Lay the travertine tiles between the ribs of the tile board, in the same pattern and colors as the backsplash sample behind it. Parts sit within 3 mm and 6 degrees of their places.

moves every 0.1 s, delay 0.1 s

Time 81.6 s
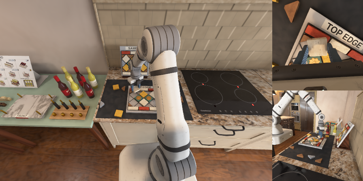C548 R496659393499600500579500561049e515536329

R494504487500490500500
hold
R500499500500500501500
hold
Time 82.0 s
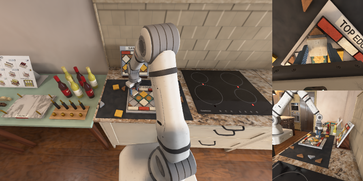C548 R494660390499600500573501568049e514535328

R500500500
hold
R500505499
R501510499
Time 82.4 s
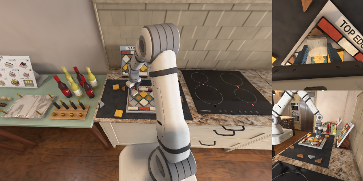C548 R494661390498600500573501568049e514535328

R501513499
R500513500
R500509500
R500505500500500500510
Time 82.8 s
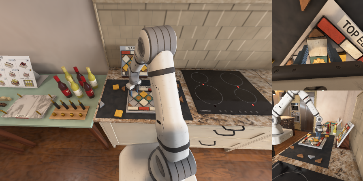C548 R494666389498600500573501568049e514537331

R500502499500500500506
hold
R500500500
hold
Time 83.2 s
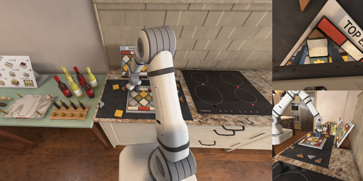C548 R494667389499600500573501568055e514538331

hold
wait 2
R500490500
R498481501500500500503
R489482506500504500500
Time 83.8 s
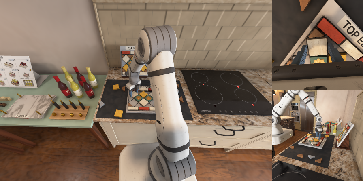C548 R494663389498600500573501568055e514536329

R477489513500508500500
R465496521500512500500
R457499526500515500500
R454500527500517500500
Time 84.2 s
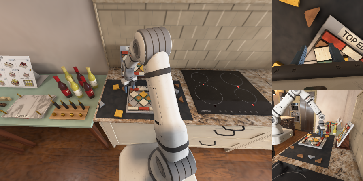C548 R481660397499600500583501555058e508540332

R454500527500517500500
R454500527500517500500
R455501526500516500500
R463507522500513500500
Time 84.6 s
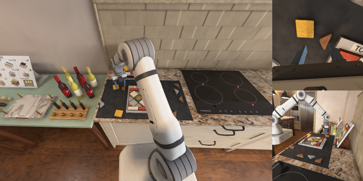C548 R462660409499600500594501533058e498551339

R474512516501509500500
R486510509501505500500
hold
hold
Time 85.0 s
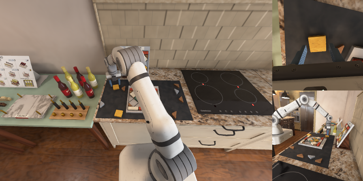C548 R455664413500600500597500525058e493559343

hold
hold
hold
R500506499
R500513498
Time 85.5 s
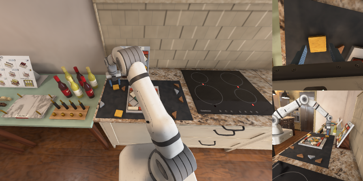C548 R455664413500600501597500525058e493559343

R500515499
R500512500
R501507500
hold
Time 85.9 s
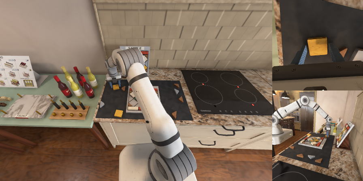C548 R455670413500600500597500525058e492561344

R500501500
R500500500500500500460
R500500500500500500460
R500500499500500500460
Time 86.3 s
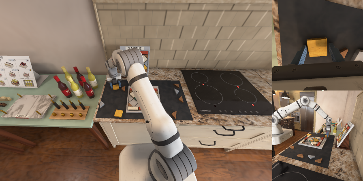C548 R455670413500600500597500525056e492561344

R500500499500500500460
R500500499500500500490
R500500500500500500490
R500500500500500500490
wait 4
R500488500
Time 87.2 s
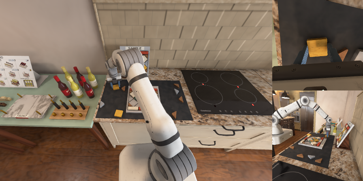C548 R455670413500600500597500525049e492561344

R501477498500501500500
R509471490500507500500
R518475480500514500500
R528485470500522500500
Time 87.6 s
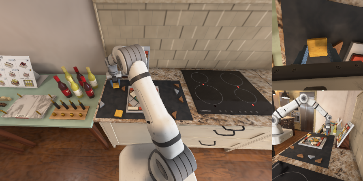C548 R458661409499600501599500515049e496552339

R534494463500526500500
R536499460500528500500
R536499459499529500500
R537500459499529500500
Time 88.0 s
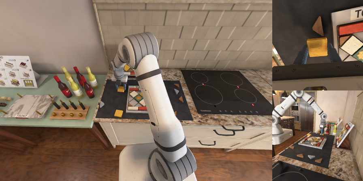C548 R473659393499600501597501476049e504539330

R537500460500529500500
R537500460500529500500
R535500461499528500500
R529502468499523500500
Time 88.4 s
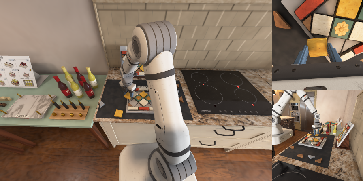C548 R488659376499600501579501438049e512530320

R521504477500517500500
R511503488500509500500
hold
R500500500
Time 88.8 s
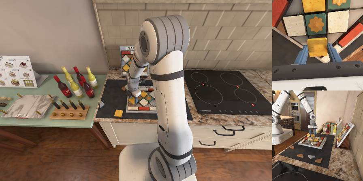C548 R494661370499600501568501426049e514528317

hold
hold
R500504500
R501510500
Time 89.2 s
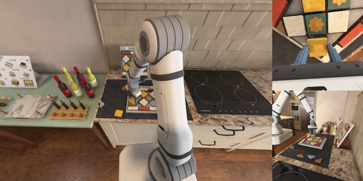C548 R493661370499600501568501427049e514528318

R501513500
R500512500
R500508500
R500505499500500500510
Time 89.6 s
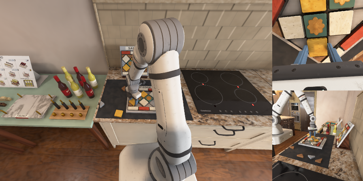C548 R494666370499600501568501427049e513530321

R500502500500500500506
hold
hold
hold
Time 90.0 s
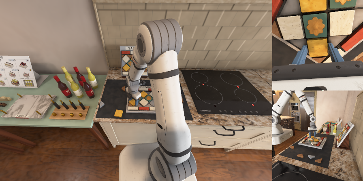C548 R494667370499600501568501427055e513531321

hold
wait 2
R500490500
R499482498500499500503
R491482491500493500500
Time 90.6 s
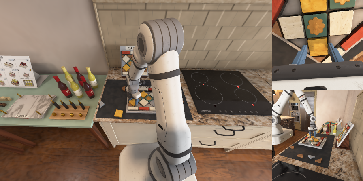C548 R494663370499600501568501427055e514529319

R480489483500486500500
R469495475500479500500
R463498469500474500500
R460500466499472500500
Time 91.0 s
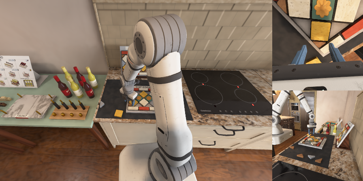C548 R482660360499600501586501449058e509526312

R460502467499473500500
R467508473500478500500
R477513480500484500500
R488510489500491500500
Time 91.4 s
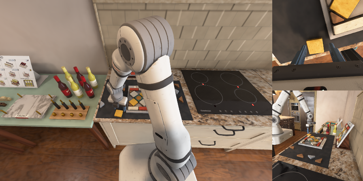C548 R469663349500600501598500479058e501527309

hold
hold
hold
hold
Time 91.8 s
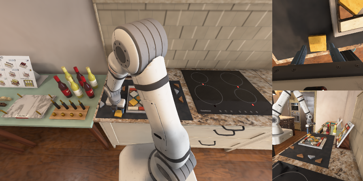C548 R467664348500600500598500481058e500528308

hold
R500500501
hold
hold
hold
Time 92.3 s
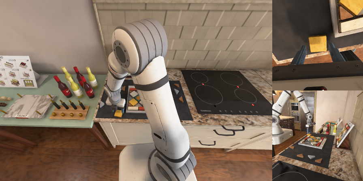C548 R467664348500600500598500481058e500528309

R500506500
R501512500
R501514500
R500512500
R500507499
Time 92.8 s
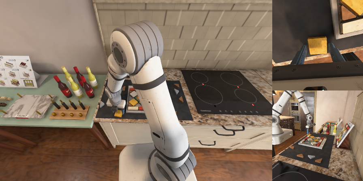C548 R468668348500600500598500481058e498530312

R500504499
R500501500
hold
R500499500500500500460
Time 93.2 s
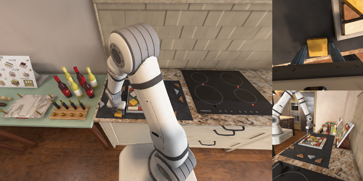C548 R468670348500600500598500481058e497531312

R500499500500500500460
R500500500500500500460
R500500500500500500460
R500500500500500500490
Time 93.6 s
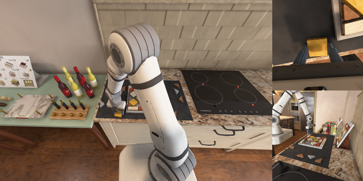C548 R468670348500600500598500481049e497531312

R500500500500500500490
R500500500500500500490
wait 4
R500488500
R502477501
R513472504500495500500
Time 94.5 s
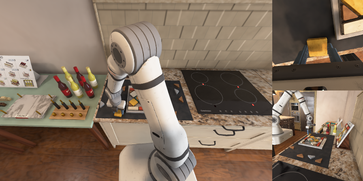C548 R468665348500600501598500481049e500528309

R526476508500490500500
R538485512500484500500
R547495514500481500500
R551500516500479500500
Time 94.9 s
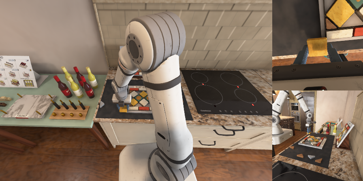C548 R482659353499600501600501502049e510524307

R552500517500479500500
R551500517500479499500
R551500516500479499500
R551500516500478499500
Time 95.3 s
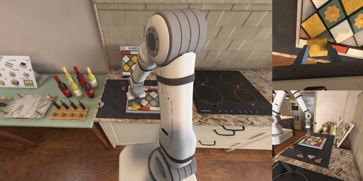C548 R503659360499600500595501532049e520523310

R552500516500478499500
R552500516501479499500
R550501516501480499500
R541503513500483499500
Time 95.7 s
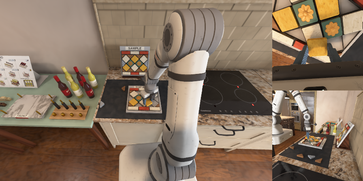C548 R525659366499600501581501559049e529524313

R530506510500487500500
R515504506500493500500
R505501502
hold
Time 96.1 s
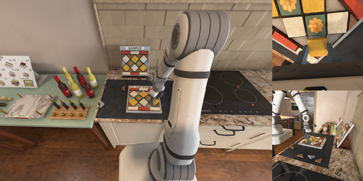C548 R532661369499600500573501568049e533525316

hold
R500505500
R500509500
R500512499
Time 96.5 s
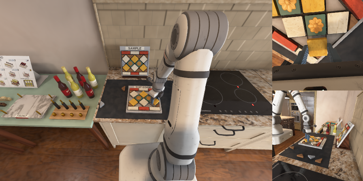C548 R532663369499600500573501568049e533526318

R500512500
R500509500
R500505500501500499510
R500502500501500499506
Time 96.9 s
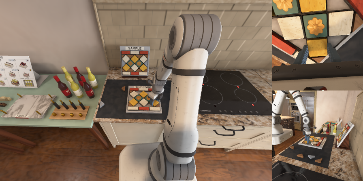C548 R533666369499600501573500568049e533528320

R500500499500500500500
R500500500
hold
hold
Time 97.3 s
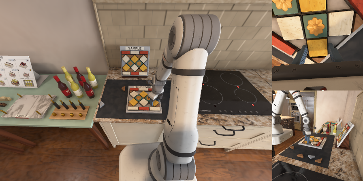C548 R533667369499600501573500568055e533528321

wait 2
R500490500
R502481500500501500500
R512481502500505500500
R525489504500510500482
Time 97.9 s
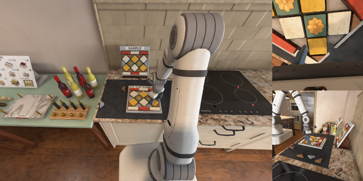C548 R533662369499600501574500567055e534525317

R538496508500516500500
R547499509500520500500
R551500510500522500500
R551500509499522500500
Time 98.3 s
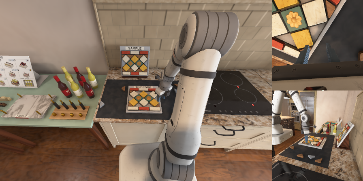C548 R550660372499600501588501547037e543527318

R550500509499521499500
R551500510500521499500
R551500510500522499500
R549501509500521499500
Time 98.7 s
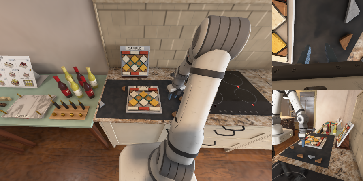C548 R571660376499600500598501518037e553530320

R540508507500517499500
R529514506500512500500
R515512503500507500500
R505504501
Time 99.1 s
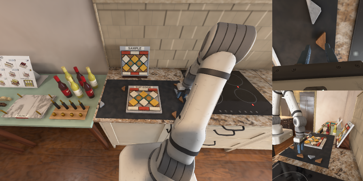C548 R586664379499600500600501496037e560535324

hold
hold
R500506501
R499512501
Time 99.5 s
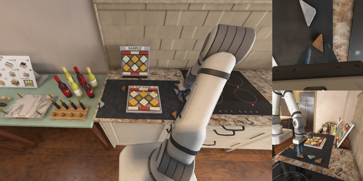C548 R587664379499600500600501494037e560535325

R499512501
R499509500
R500505500
R500503500
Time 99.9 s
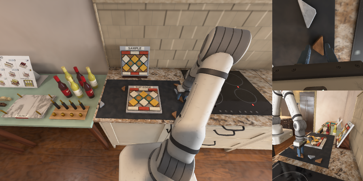C548 R586669379499600500600501495037e561537327

hold
hold
R500500499500500500463
hold
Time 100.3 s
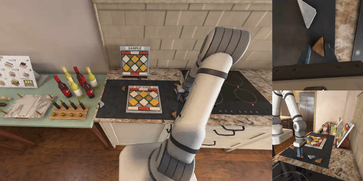C548 R586669379500600500600500495037e562537327

R500500500
hold
hold
hold
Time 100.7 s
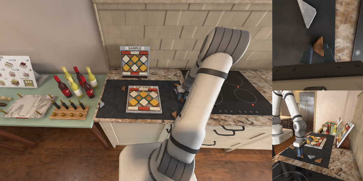C548 R586669379500600500600500495028e562537327

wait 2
R500488500
R498477500500498500500
R487472502500492500500
R473476504500485500500
